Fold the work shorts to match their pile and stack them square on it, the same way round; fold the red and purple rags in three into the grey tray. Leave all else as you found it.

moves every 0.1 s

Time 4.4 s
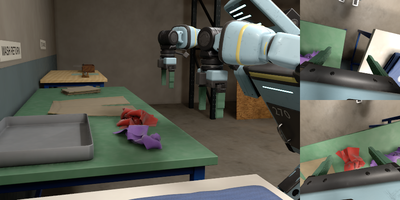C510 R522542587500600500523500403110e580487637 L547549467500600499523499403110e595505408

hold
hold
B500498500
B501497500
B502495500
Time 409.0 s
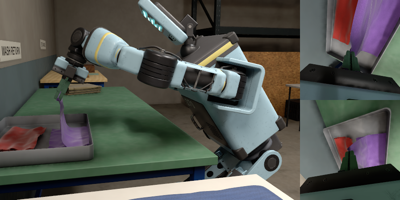C510 R408543551457590489587544522002e462513625 L422544495457590489587544522002e506514458

R486512497500500501500 L486512497
R486511497500500502500 L486511496
R486511497 L486511497500500501500
R486511497499501501500 L486510497499500502500
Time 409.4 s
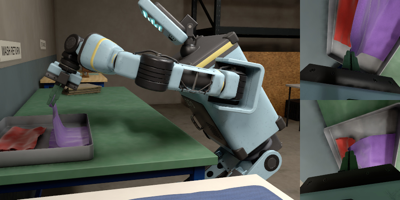C510 R403548550456589489586546522002e462516622 L416549494456589489586546522002e504517460

R487510497 L486510497
R487509497500500502500 L487509497500500502500
R486508497500500502500 L486508497500500502500
R485508496499500502500e501501492 L485508496499500502500
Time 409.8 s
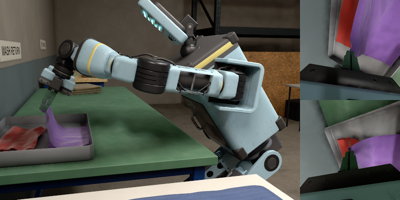C510 R396552548454588489585547521002e462518619 L410553493453588488585548521002e502519462

R484508496499500502500 L484508496499500502500
R484508496500500503500 L484508496500500502500
R484509496500500502500 L484509496500500502500
R484507496500500502500 L484508496499500502500
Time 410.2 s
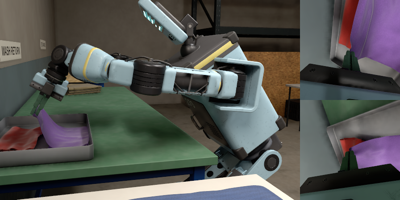C510 R390555546451587488584550521002e462520614 L404556491451586488584550521002e500521466

R485507497499500502500 L484507497499500502500
R486506497499500503500 L486506497500500502500
R487505497 L488506497500500502500
R490504497500500502500 L490504497499500503500
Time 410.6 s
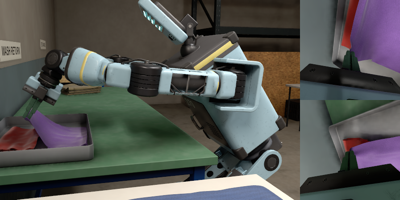C510 R383558545449585487583552521002e463522608 L397559490449585487582553521002e497522470

R493503498500500502500 L492503498
hold
hold
R500500500
hold
